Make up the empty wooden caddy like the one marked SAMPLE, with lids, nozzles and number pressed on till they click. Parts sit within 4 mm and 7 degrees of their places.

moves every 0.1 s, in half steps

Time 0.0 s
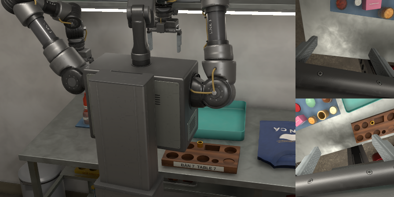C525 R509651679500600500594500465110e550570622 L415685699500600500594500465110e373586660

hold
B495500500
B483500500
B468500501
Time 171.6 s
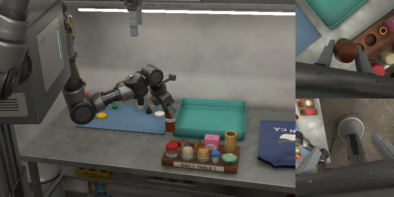C525 R487593560500600500493500400110e444513505 L514720664533593516542501409041e425691633

L529530417500524498500
L522526438498518500500
L518518453498514500500
L511510474
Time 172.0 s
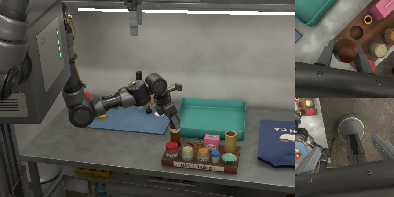C525 R487593560500600500493500400110e444512505 L518725653535593511532500405041e425691628

hold
L500498500
hold
hold
L498508498502502500500
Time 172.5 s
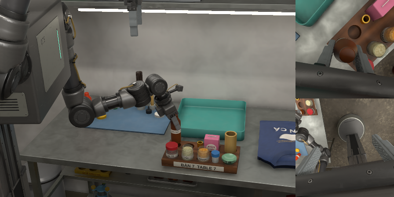C525 R487593560500600500493500400110e444513504 L518725652535593511531499405041e425691628

L496518499
L496522499
L498518500
L500516500
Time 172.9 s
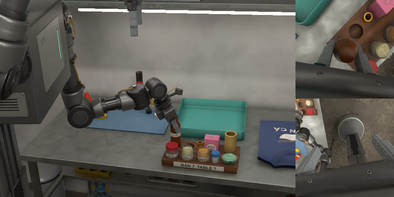C525 R487593560500600500493500400110e444513504 L518730652536593512530500405041e424691627

L500518500
L500522498
L498522498
L498516500
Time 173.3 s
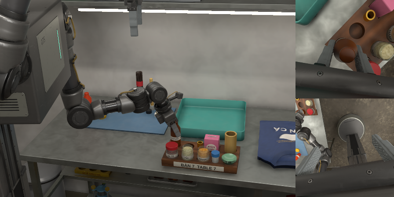C525 R487593560500600500493500400110e444513504 L518734652536593511530500405041e424692626

L498510502
hold
L500500500
hold
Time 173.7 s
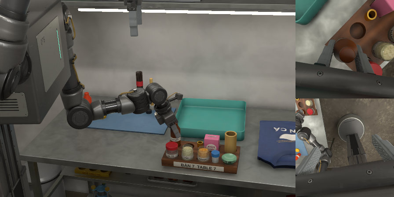C525 R487593560500600500493500400110e444512504 L518735652536593512530500405041e424692625

hold
L500502500500500500511
hold
hold
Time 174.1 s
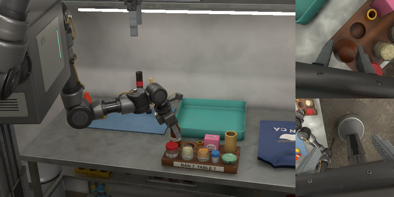C525 R487593560500600500493500400110e444512504 L518735652535593512530500405052e424692625

hold
hold
hold
L500488500
L500472500
